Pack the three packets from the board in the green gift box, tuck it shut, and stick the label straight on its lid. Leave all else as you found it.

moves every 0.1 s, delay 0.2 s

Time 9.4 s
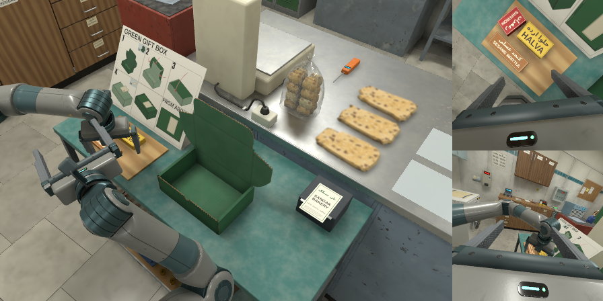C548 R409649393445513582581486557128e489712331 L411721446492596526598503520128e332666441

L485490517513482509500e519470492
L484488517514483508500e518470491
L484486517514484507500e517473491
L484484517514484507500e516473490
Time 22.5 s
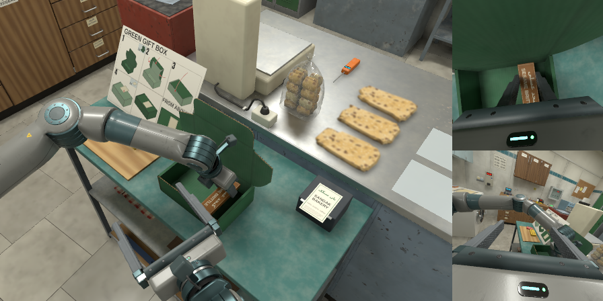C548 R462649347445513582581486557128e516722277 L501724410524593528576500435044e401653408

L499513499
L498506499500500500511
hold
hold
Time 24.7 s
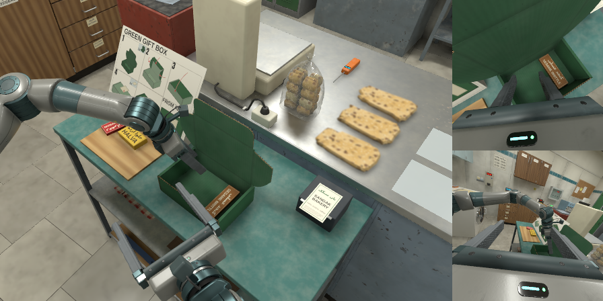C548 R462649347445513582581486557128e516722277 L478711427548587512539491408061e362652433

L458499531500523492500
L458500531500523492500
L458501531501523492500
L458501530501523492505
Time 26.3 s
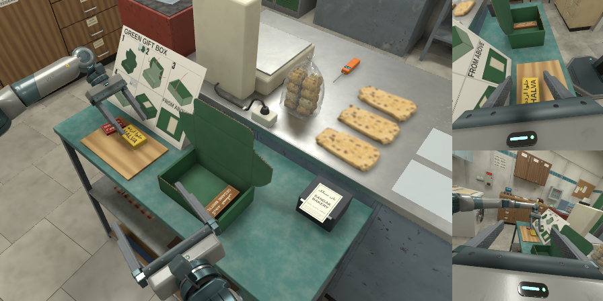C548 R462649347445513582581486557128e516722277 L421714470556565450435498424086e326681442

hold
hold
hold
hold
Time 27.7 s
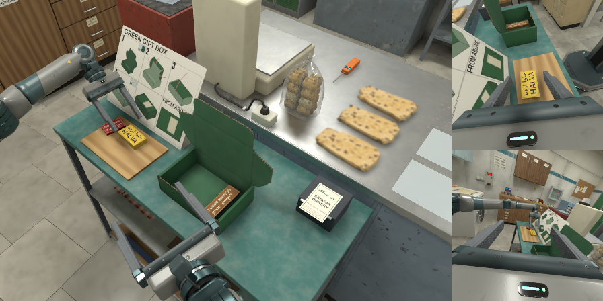C548 R462649347445513582581486557128e516722277 L417716473554564445428500430086e330682442

L504530495
L502525496
L500516498
hold
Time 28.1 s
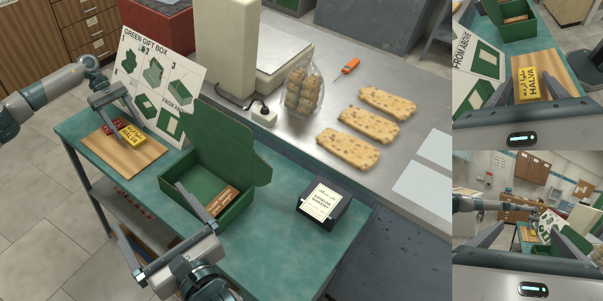C548 R462649347445513582581486557128e516722277 L419725471553564445428500430081e329687442

hold
L500499499500500500489
hold
L500499498500500500479
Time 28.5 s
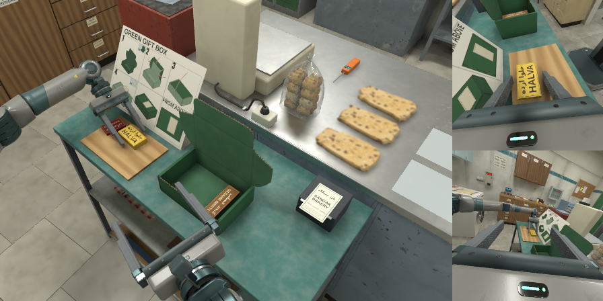C548 R462649347445513582581486557128e516722277 L419730471554564445428500430081e329689442

hold
L499500498
hold
hold
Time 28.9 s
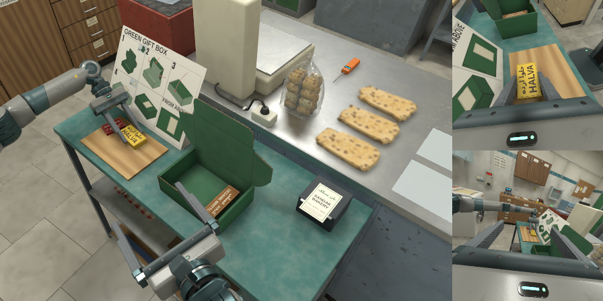C548 R462649347445513582581486557128e516722277 L419730471554564445429500430055e329689442

L499500499500500500490
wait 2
L500485499
L501471497
L510458486
L519457472500499500500
L529465459e492488500
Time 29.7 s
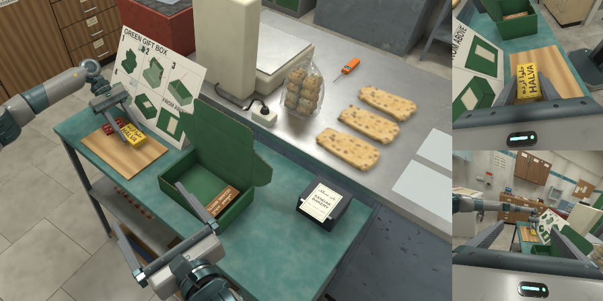C548 R462649347445513582581486557128e516722277 L419726471554564445429500430055e329687442

L535474451500498500500e493492500
L539481447e500496500
L542484445499498499500e504497500
L544486446499498499500
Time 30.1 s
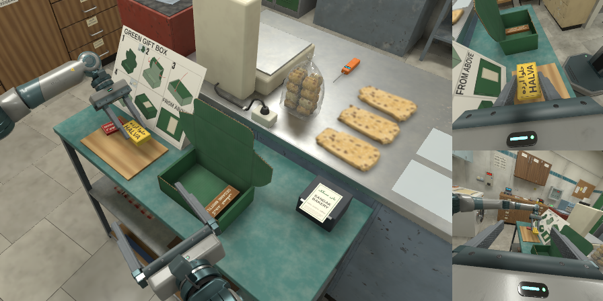C548 R462649347445513582581486557128e516722277 L427715460554565446429500429055e326683442

L546488448499498499500
L549490450
L551493453500498499500
L554495455500498499500
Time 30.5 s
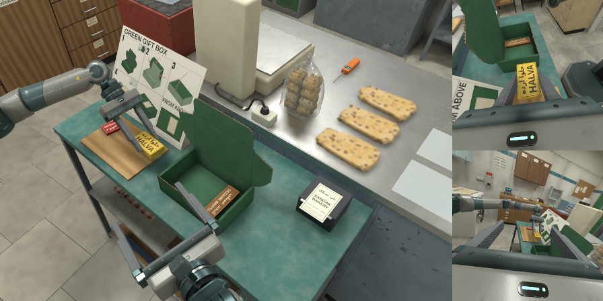C548 R462649347445513582581486557128e516722277 L442710442555565447431500428055e328681442

L555497458
L556497459500498500500e546494495
L555498462500498500500
L548499467500498499500
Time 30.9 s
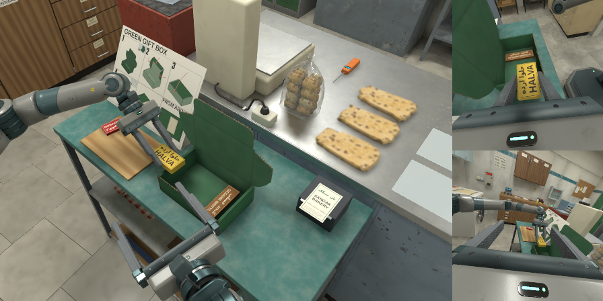C548 R462649347445513582581486557128e516722277 L460709426556564448432500426055e340681441

L539500474500498499500
L524499484
hold
hold
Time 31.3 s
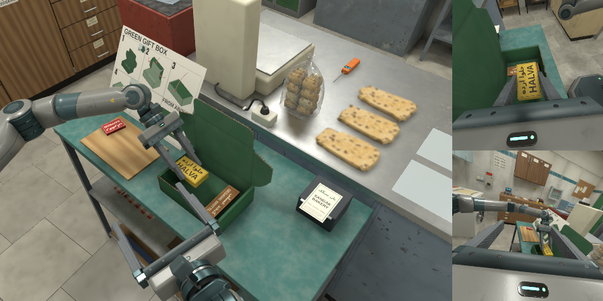C548 R462649347445513582581486557128e516722277 L477709414557564449434500425055e354679439

hold
hold
L499499499
L498499499
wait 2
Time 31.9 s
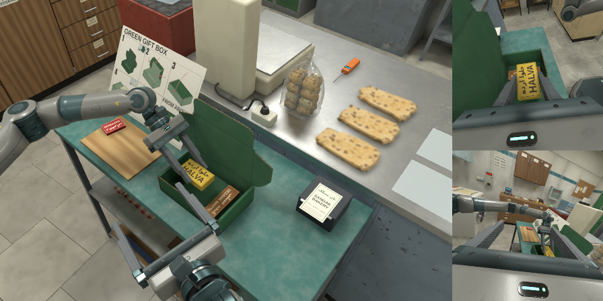C548 R462649347445513582581486557128e516722277 L480709412558564450435500424055e357679438

hold
hold
L499508500
L499518500
L499532500
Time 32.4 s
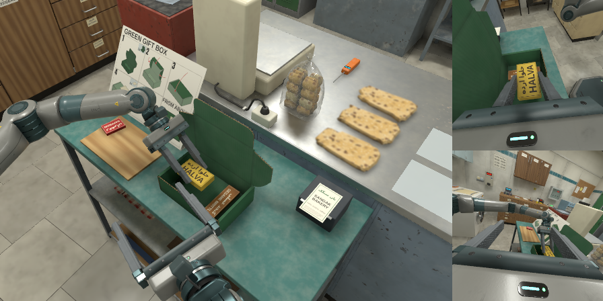C548 R462649347445513582581486557128e516722277 L480709412558564450435500424055e357679438

L499539500
L499541500
L499537500
L499530499
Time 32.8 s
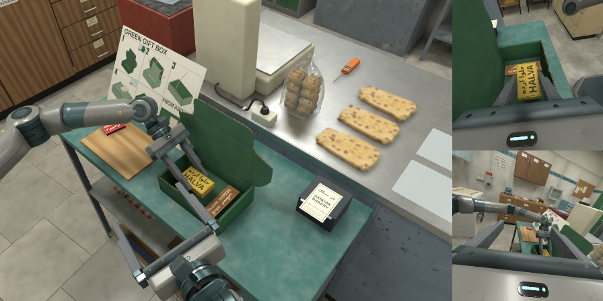C548 R462649347445513582581486557128e516722277 L480720413558564450434500424055e356684438

L498523499
L498514499
L499506500500500500511
hold
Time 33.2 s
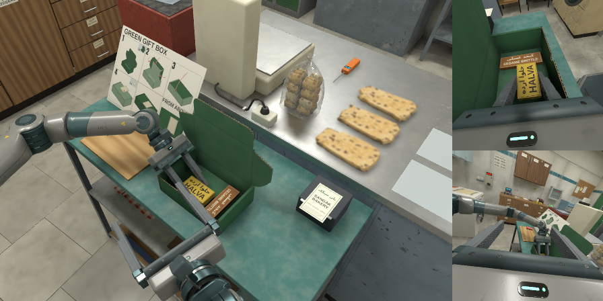C548 R462649347445513582581486557128e516722277 L480730413558564450434500424055e356691438

hold
hold
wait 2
L499485499
L498470499e501483501
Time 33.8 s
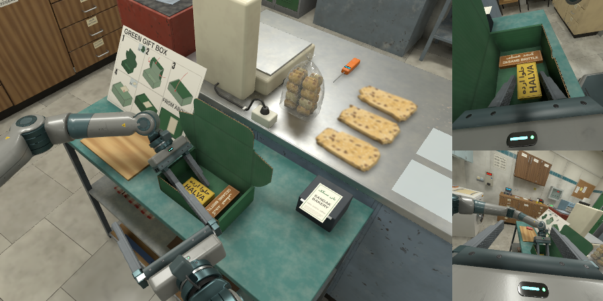C548 R462649347445513582581486557128e516722277 L480731413558564450434500425066e356692438

L497452501500499500500e499473502
L492445505501497500500e493467504
Re499502501 L480454516500490500500
L467469529500484500500
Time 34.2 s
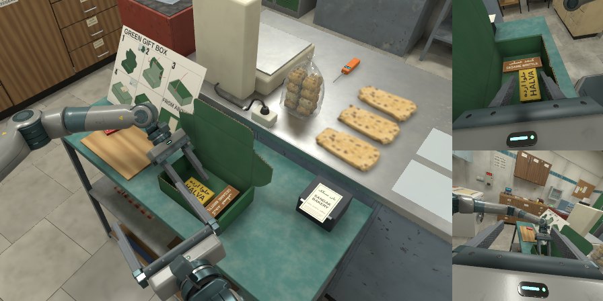C548 R462649347445513582581486557128e516722277 L479721413558564450435500424066e356687438

L456484539500479500500
L450495542500478500503
L449501543500477500500
L450502544500477500500
